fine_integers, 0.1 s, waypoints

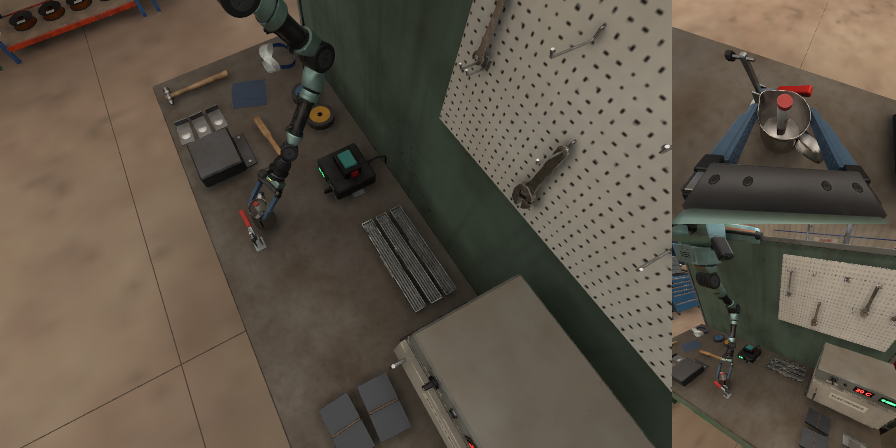R 197 -184 113, 23 -74 -64, -96 -29 0, 73. Camera 862 -130 1200, -40 13 -91, 45 89 -7
19691,-18380,11277,19770,-14626,9315,7329

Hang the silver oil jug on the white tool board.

21973,-16384,14534,19751,-14593,9335,6341
